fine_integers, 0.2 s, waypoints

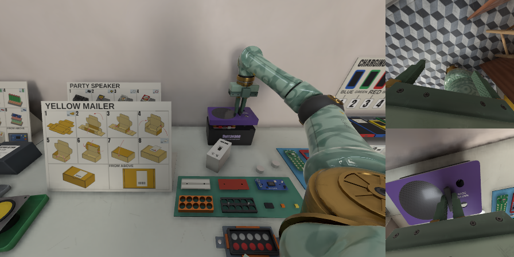R 459 -618 976, 1 0 -100, -70 -72 0, 12. L 381 326 640, 0 0 -100, 17 -99 0, 110. Base. Head -44 34. Camera 185 -62 1268, 60 -57 -56, -69 -72 0
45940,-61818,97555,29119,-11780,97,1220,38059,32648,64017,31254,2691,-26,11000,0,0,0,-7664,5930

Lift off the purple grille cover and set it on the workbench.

43005,-56216,99555,29187,-11719,230,0,38068,32644,64114,31249,2691,-21,11000,21,-12,12,-7554,5973
